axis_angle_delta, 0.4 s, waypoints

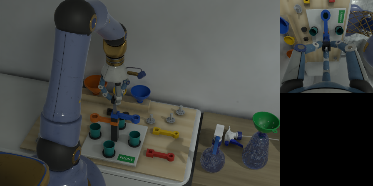R 446 -42 220, 0 -2 -100, -85 52 -1, 23, tips 0 -20 146, 18 10 146, -16 9 145. Base. Camera -650 -339 1140, 77 15 -62, 23 -97 5

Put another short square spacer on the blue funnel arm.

position: 0.0 0.0 -2.5; rotation: -0.68 -0.73 -0.11 0.1; gripper: 0.8; thumb: 0.0 0.9 -0.4; index: -1.0 -1.1 -0.6; middle: 0.4 -0.2 -0.1
